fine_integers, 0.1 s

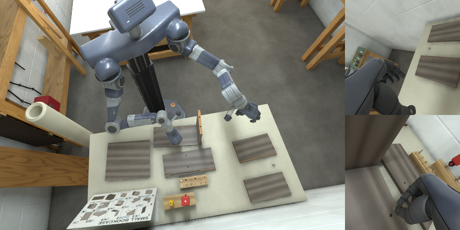R 442 -69 854, 1 1 -100, 100 6 1, 0, tips 16 38 124, 16 55 126, 7 44 65, -10 42 58, -22 41 53. L 614 268 1118, -9 16 -98, -87 -49 0, 62, tips 15 -8 124, 21 -85 126, 4 -85 125, -12 -86 121, -27 -88 109. Base. Camera 745 -202 2031, -37 16 -91, 55 83 -8
44158,-6933,85399,21545,22850,139,0,1576,3781,12431,1603,5545,12595,658,4426,6491,-1001,4208,5807,-2184,4129,5267,61378,26785,111806,-26230,15397,2391,6222,1496,-801,12416,2111,-8506,12566,378,-8540,12502,-1232,-8623,12120,-2734,-8790,10942,0,0,0

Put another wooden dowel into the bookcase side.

39511,-5024,84156,21553,22880,50,0,1576,4381,12231,1703,4945,12395,654,4418,6451,-1006,4278,5742,-2157,4157,5268,61414,26774,111778,-26229,15397,2392,6241,1508,-738,12471,2115,-8500,12565,353,-8602,12521,-1236,-8618,12124,-2788,-8757,10874,-1,-5,3
